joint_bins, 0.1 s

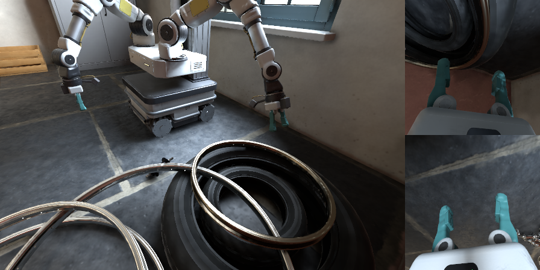R joints -32 56 -4 83 5 41 27, 471 57 225, 0 0 -100, 0 100 0, 72. L joints 124 52 17 93 12 11 -33, -82 689 255, 6 48 -87, -99 -5 -10, 72. Torso joints 62. Camera 499 978 598, -51 -65 -56, -80 60 4

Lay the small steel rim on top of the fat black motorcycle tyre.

done
